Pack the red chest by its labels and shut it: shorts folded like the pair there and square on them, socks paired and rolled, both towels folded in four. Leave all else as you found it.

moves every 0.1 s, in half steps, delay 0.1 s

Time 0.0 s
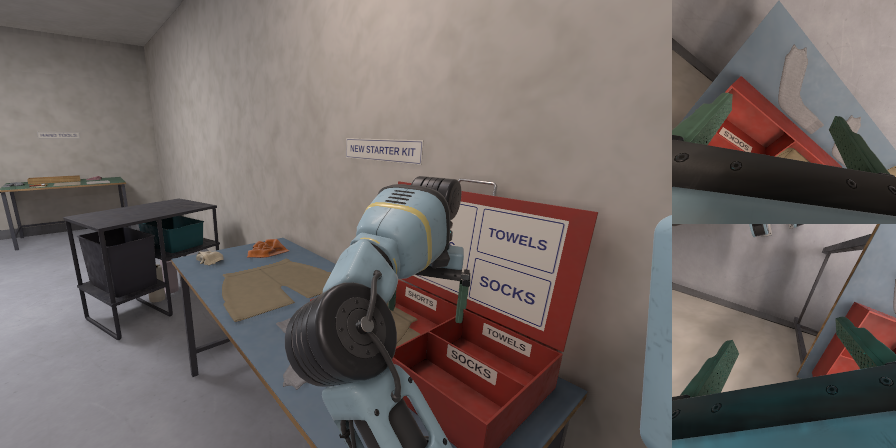C515 R633566344499600500406499535110e686549304 L537575391500600499406500534110e496548332

hold
B499501498
B496505492
B493511484
B489516476
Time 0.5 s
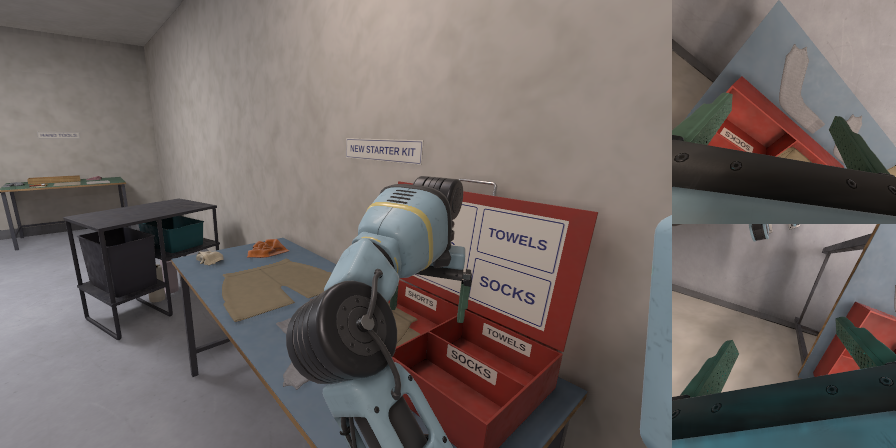C515 R633566344499600500407499536110e685549303 L537575392500600499406500535110e496548332

B486521468
B483526461
B481529457
B479532452
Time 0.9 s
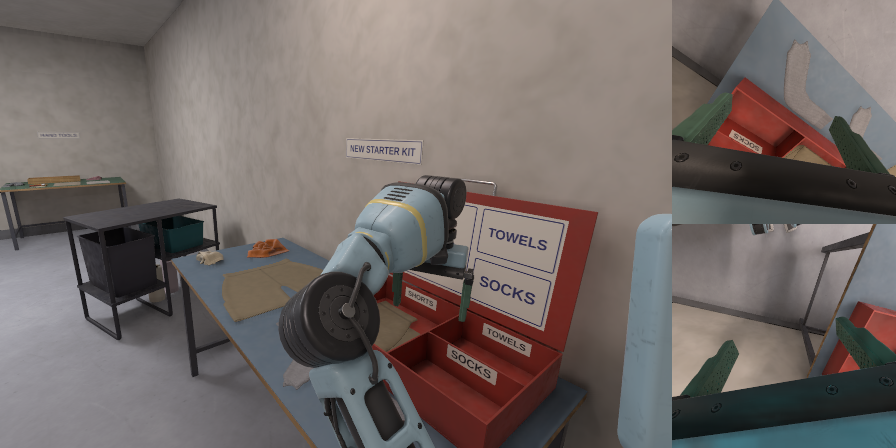C515 R629566336499600500411499546110e679549291 L540575394500600499411500545110e493548339

B478534448
B477536446
B477537445
B477537445
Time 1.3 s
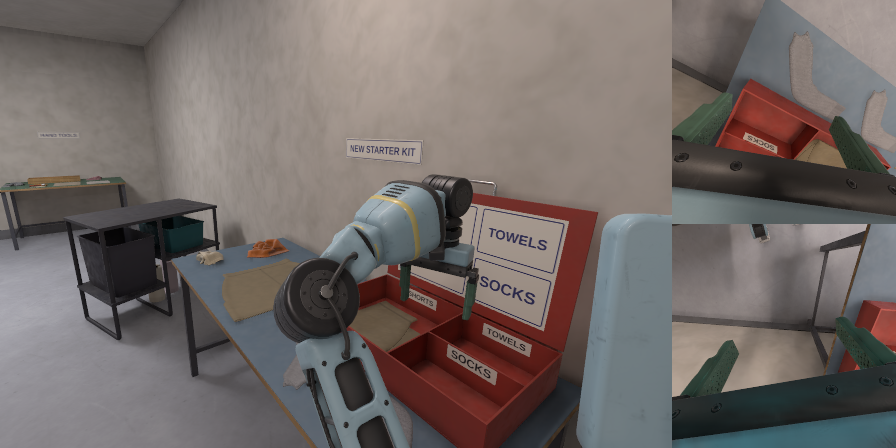C515 R624566327499600501418499558110e665549274 L543575397500600500418500557110e489548350

B477536446
B478535448
B480532452
B481529457
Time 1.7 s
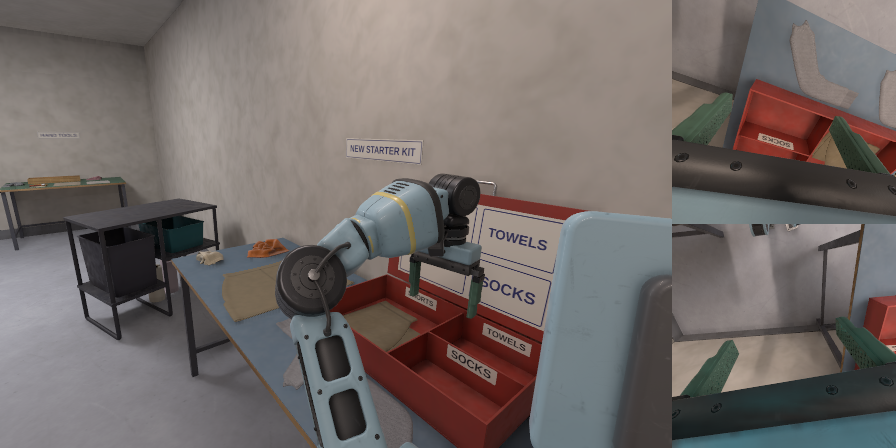C515 R614566317499600501431499572110e647549259 L548575401499600500430500571110e486548363

B484525463
B487520469
B490515476
B493510484
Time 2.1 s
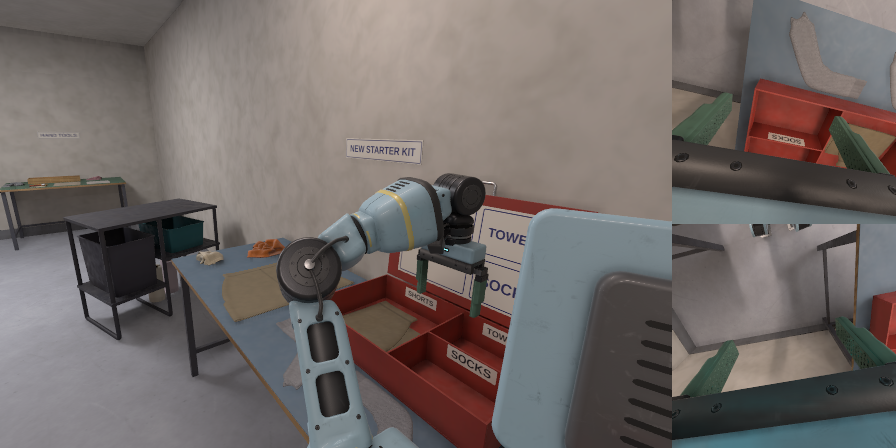C515 R608566312499600501439499579110e633549250 L551576402500600500438500578110e486548372

B496505492
B499504498
B500510500
B500518500
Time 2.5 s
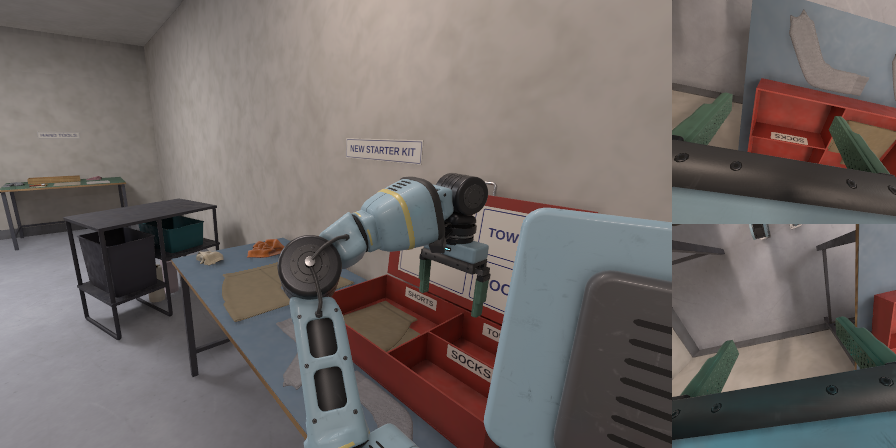C515 R607566311499600501440499580110e629549248 L552575403500600500440500580110e486548375

B500523500
B500524500
B500521500
B500513500
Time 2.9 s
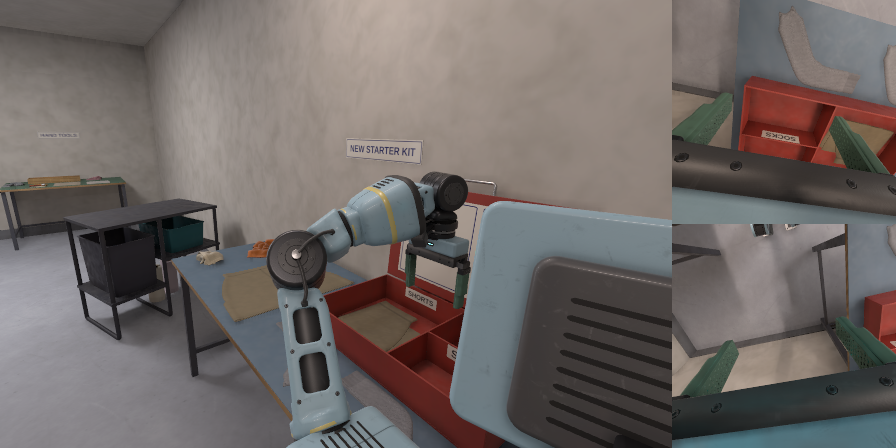C515 R600566320499600501440499580110e624549255 L545576412500600500440500580110e480548382

hold
B499500500
B499500500
B500502500
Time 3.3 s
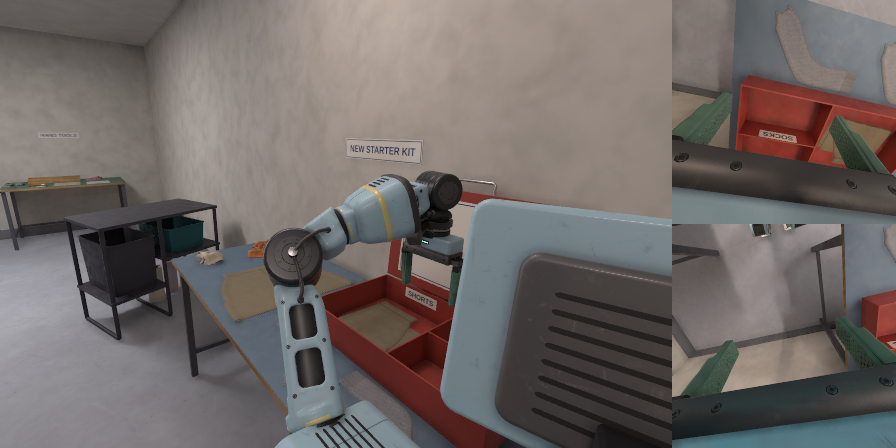C515 R599566321499600501440499580110e622549258 L545575413499600500440500580110e478548385

B501504500
B500505500
B500506500
B500506500
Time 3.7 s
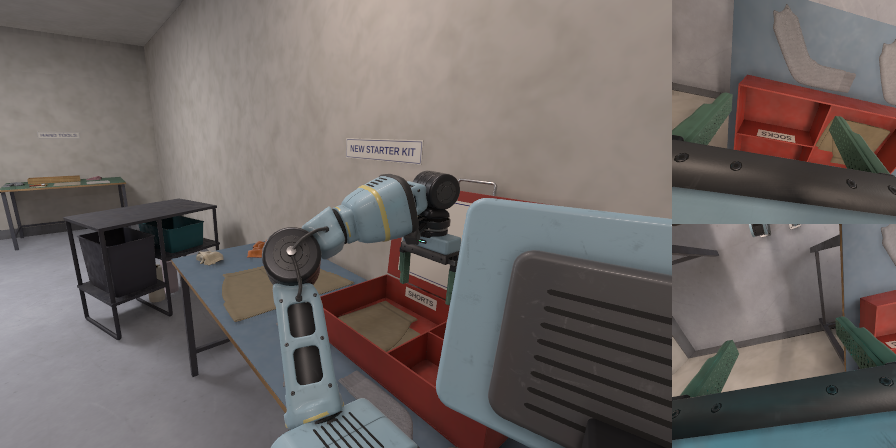C515 R598566323499600501440499580110e621549259 L543576414499600500440500580110e477548386

B500506500
B500507500
B500508500
B500509500
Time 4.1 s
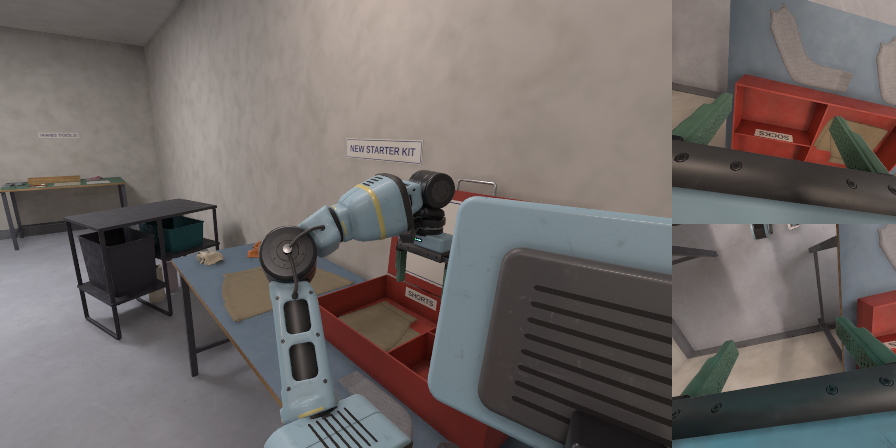C515 R597566325499600501440499580110e619549262 L542575417500600500440500580110e476548388

B500510500
B500510500
B500510500
B500510500
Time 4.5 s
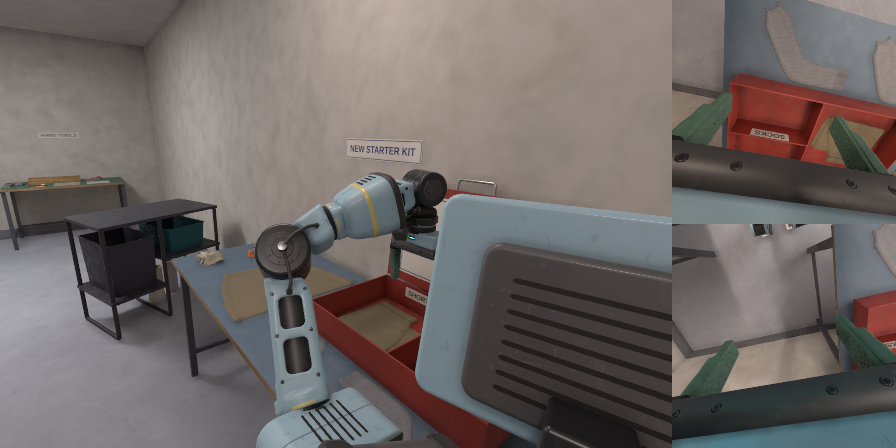C515 R594566328499600501440499580110e617549265 L539576420500600500440500580110e473548392

B500510500
B500510500
B500510500
B500511500
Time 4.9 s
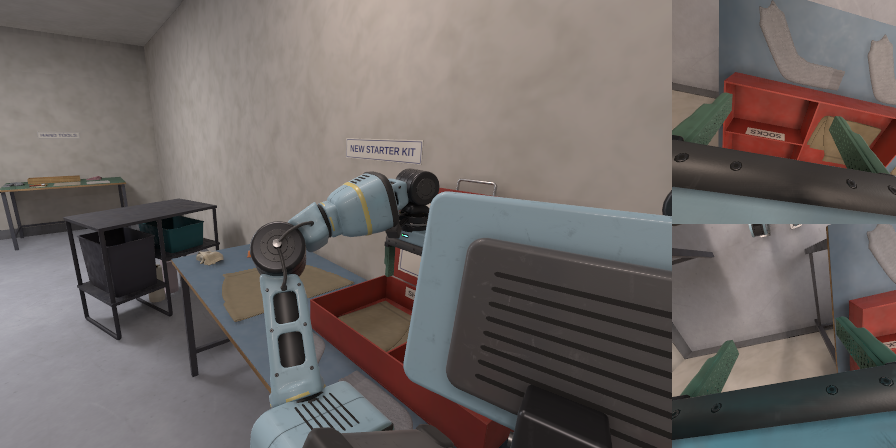C515 R591566332499600501440499580110e614549269 L536575424500600500440500580110e470548395

B500511500
B500510500
B500510500
B500510500
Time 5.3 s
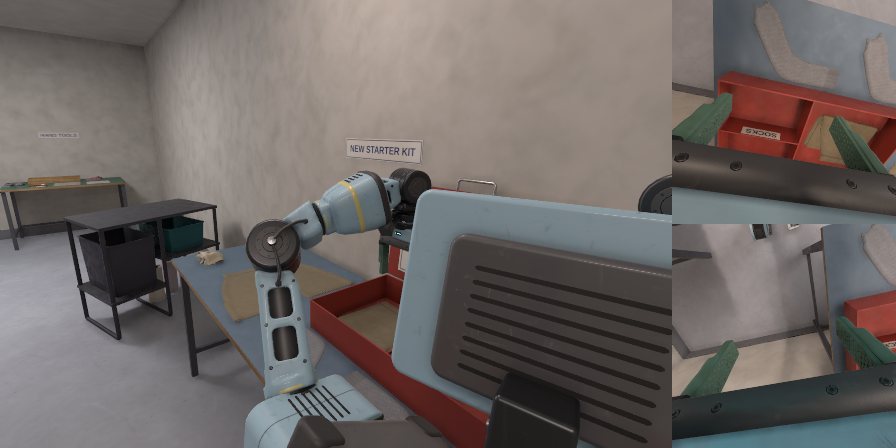C515 R588566336499600501440499580110e611549272 L533576428500600500440500580110e468548399

B500509500
B500508500
B500508500
B500508500
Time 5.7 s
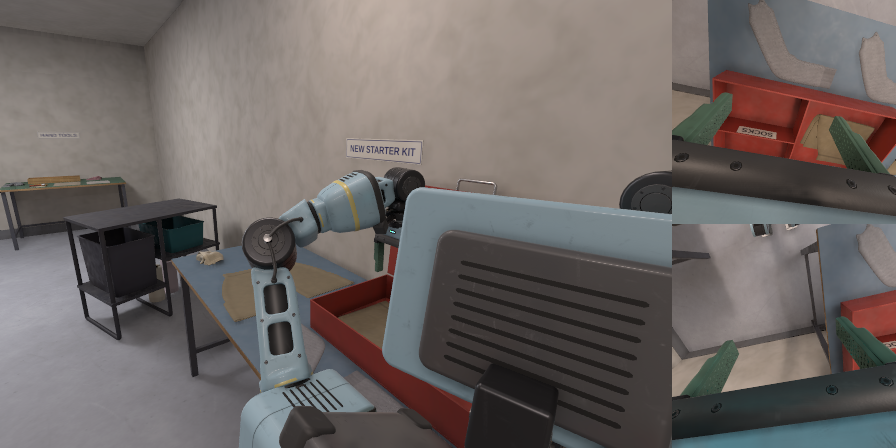C515 R586566339499600501440499580110e609549276 L531576431500600500440500580110e465548402

B500507500
B500506500
B500505500
B500504500
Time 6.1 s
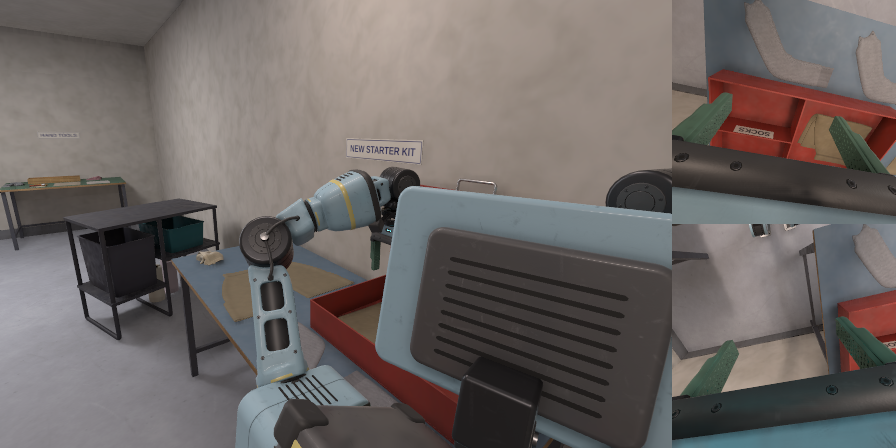C515 R584566341499600501440499580110e607549278 L529576433500600500440500580110e463548405

B500503500
B500503500
hold
hold
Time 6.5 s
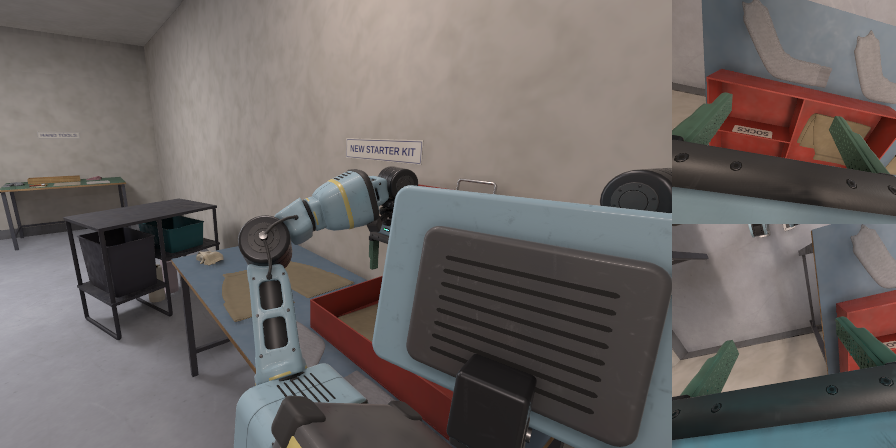C515 R583566342499600501440499580110e606549279 L529575434500600500440500580110e462548406

hold
hold
hold
hold
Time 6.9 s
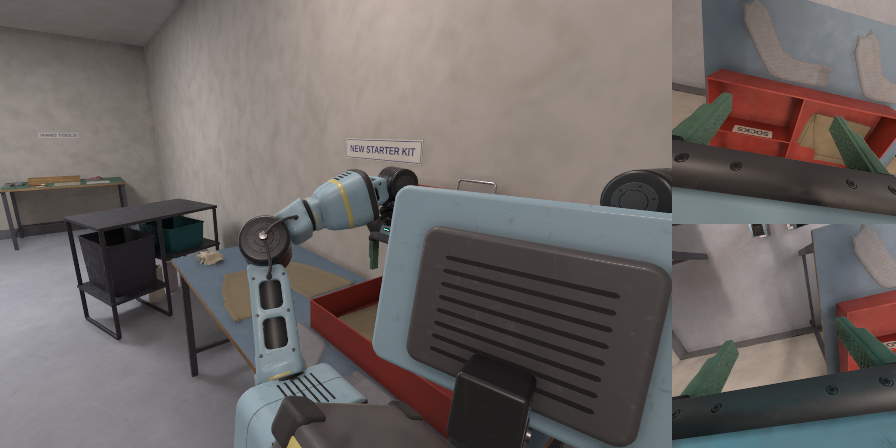C515 R583566342499600501440499580110e606549279 L529575434500600500440500580110e462548406

hold
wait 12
B495503500
B483510501
B470519503
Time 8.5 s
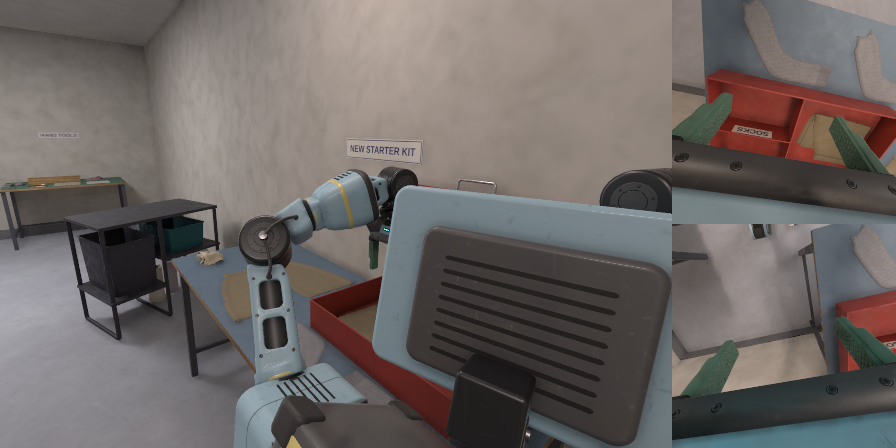C515 R583566342499600501440499580110e605549279 L529576434499600500440500580110e461548406

B461524504
B460525504
B465522503
B476515502
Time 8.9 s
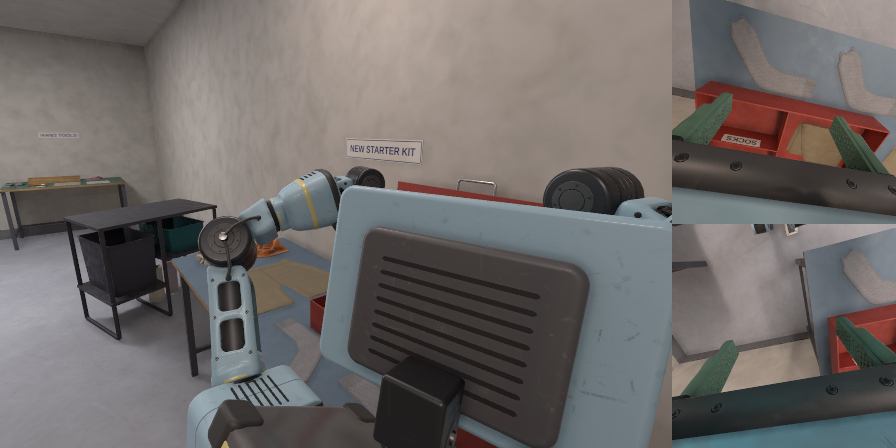C515 R566566342499600501440499580110e588549279 L511575433500600500439500579110e443548404

B490506500
B500501500
B502500500
B501502500
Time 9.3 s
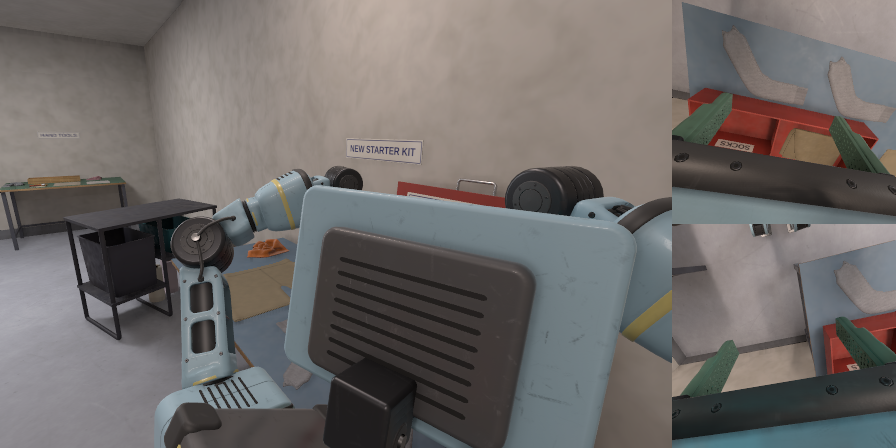C515 R556566341500600501439499580110e580549279 L500575432500600500439500579110e434548403

B500504500
B500506500
B499507500
B499508500
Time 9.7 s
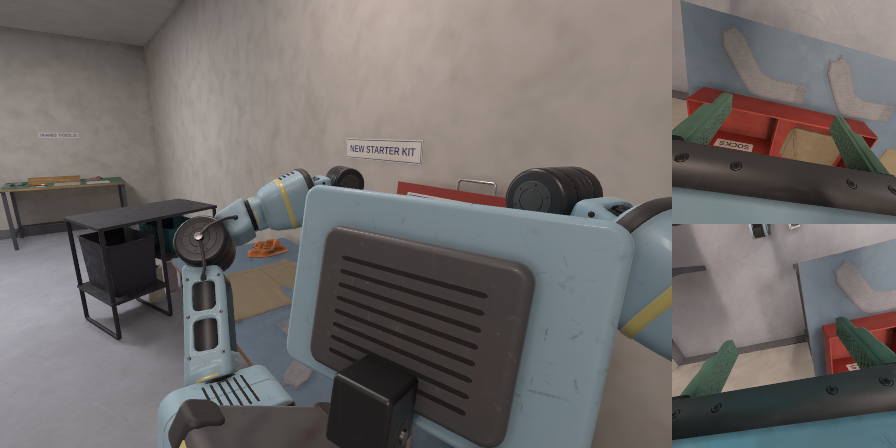C515 R556566342499600501439499580110e579549280 L499575433500600500439500579110e434548405

B500509500
B500509500
B500510500
B500512500
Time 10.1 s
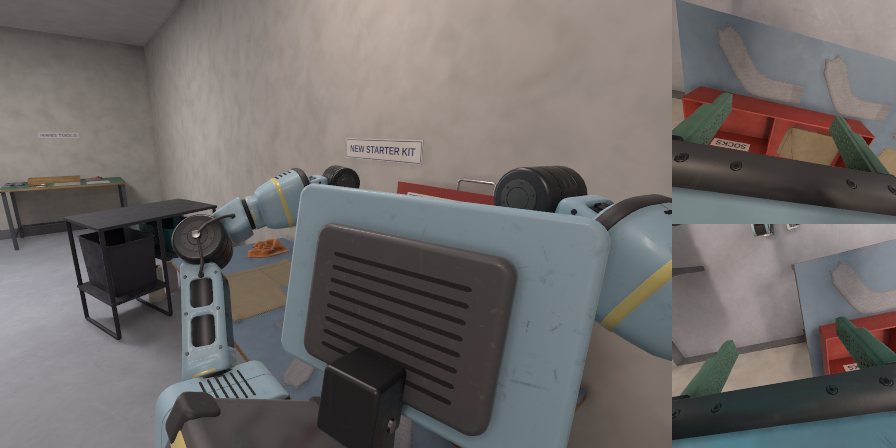C515 R554566345499600501439499580110e577549283 L498575436500600500439500579110e432548408

B500513500
B500514500
B500516500
B500517500
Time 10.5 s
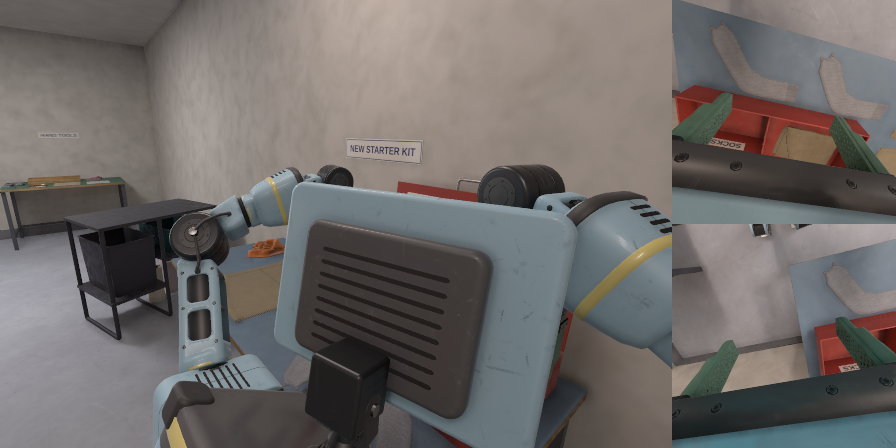C515 R550566350499600501439499580110e574549287 L494575441500600500439500579110e428548412

B500517500
B500518500
B500519500
B500520500
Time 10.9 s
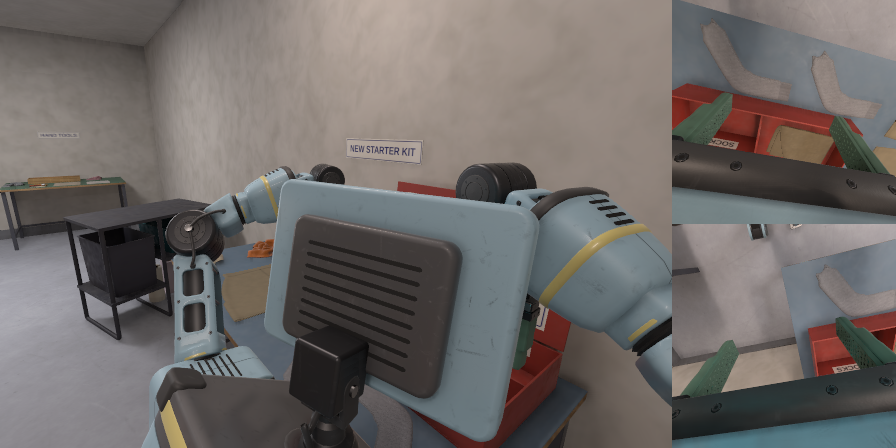C515 R545566356499600501439499580110e569549293 L489575447500600500439500579110e423548418

B500522500
B500523500
B500523500
B500524500
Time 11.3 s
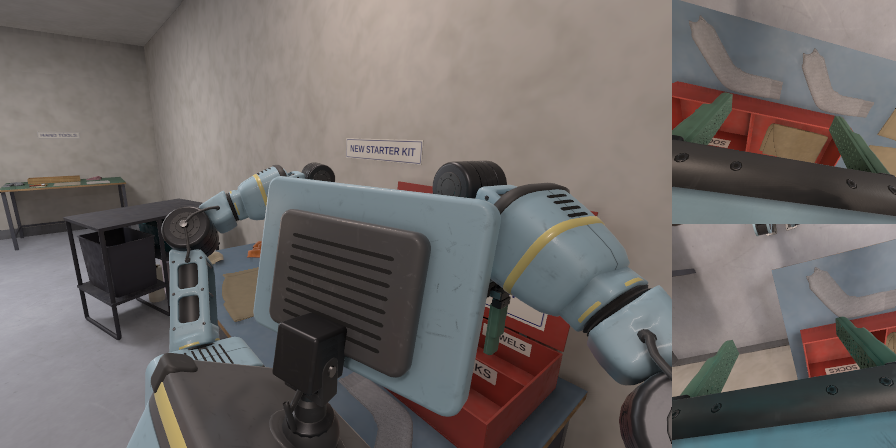C515 R540566364499600501439499580110e563549301 L484575455500600500439500579110e418548426

B500525500
B500526500
B500527500
B500528500
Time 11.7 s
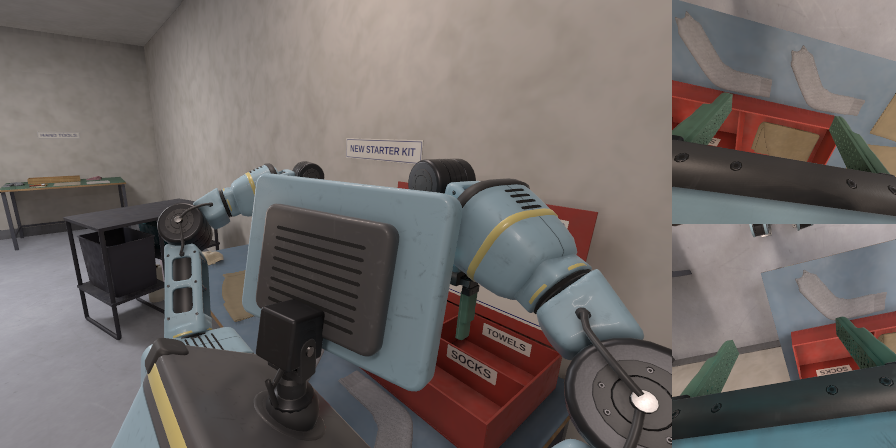C515 R533566372499600501439499580110e556549310 L477575463500600500439500579110e411548435

B500529500
B500530500
B500530500
B500531500
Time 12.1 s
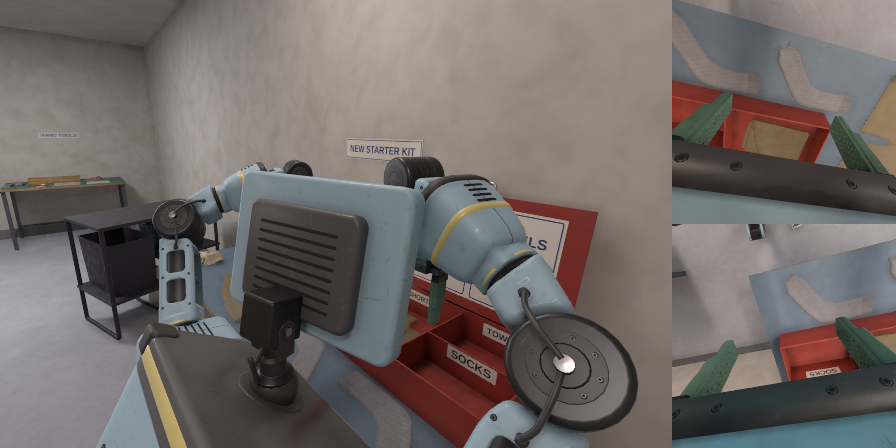C515 R526566381499600501439499580110e549549320 L470575472500600500439500579110e403548445

B500532500
B500532500
B500533500
B500534500
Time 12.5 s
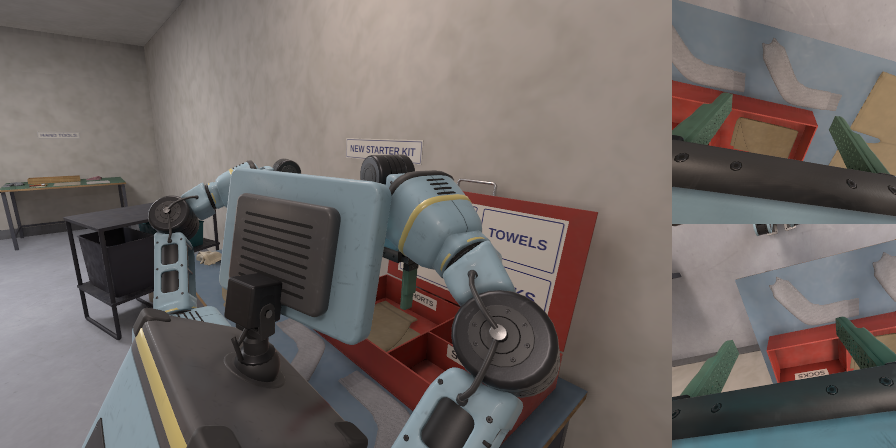C515 R517566394499600501439499580110e540549331 L461576485500600500439500579110e395548456

B500535500
B500535500
B500535500
B500536500
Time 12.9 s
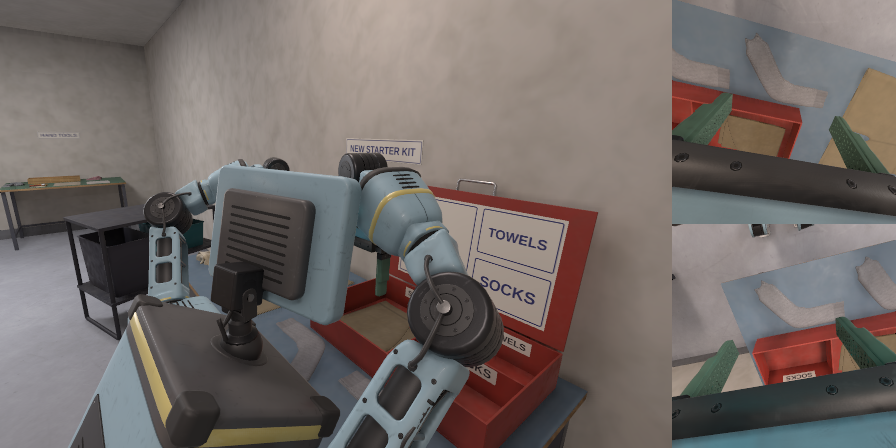C515 R507566406499600501439499580110e531549343 L451576497500600500439500579110e385548468

B500537500
B500538500
B500538500
B500538500
